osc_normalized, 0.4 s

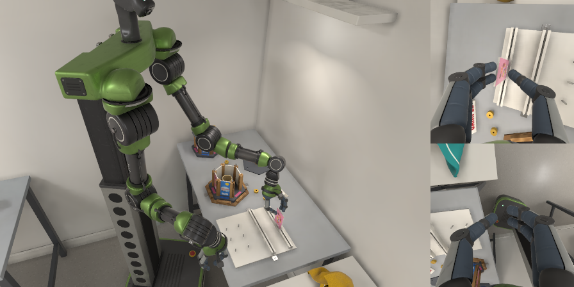R 341 -369 1057, -10 -4 -99, -90 -42 11, 16, tips 0 -17 145, 12 16 146, -12 16 147. L 624 -36 991, 40 -21 -89, -83 -48 -26, 20, tips 0 19 145, 12 -18 146, -12 -18 147. Base. Camera 400 -908 2020, -7 80 -60, 100 10 1

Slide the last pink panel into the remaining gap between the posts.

[0.003, 0.001, 0.000, 0.000, 0.000, 0.000, 0.74, 0.000, 0.000, 0.000, 0.000, 0.000, 0.000, 0.000, 0.000, 0.000, 0.058, 0.023, -0.157, -0.070, 0.140, -0.044, 0.80, 0.000, -0.025, 0.003, 0.000, 0.022, 0.000, 0.000, 0.029, 0.000, 0.000, 0.000, 0.000]
